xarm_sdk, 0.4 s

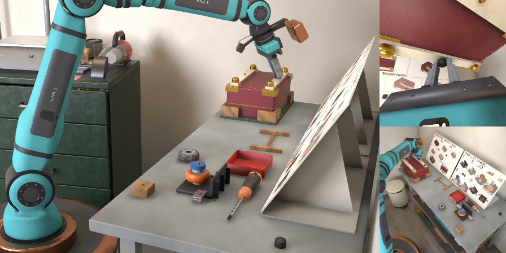R 422 747 938, 22 37 -90, -86 51 0, 21. Camera 1404 -650 1329, -67 67 -33, 70 71 1
arm.set_servo_cartesian([421.6, 746.9, 938.3, -180.0, 25.5, -120.9])
arm.set_gripper_position(161)

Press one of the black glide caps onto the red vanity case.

arm.set_servo_cartesian([421.2, 746.6, 929.5, -180.0, 25.5, -120.9])
arm.set_gripper_position(0)
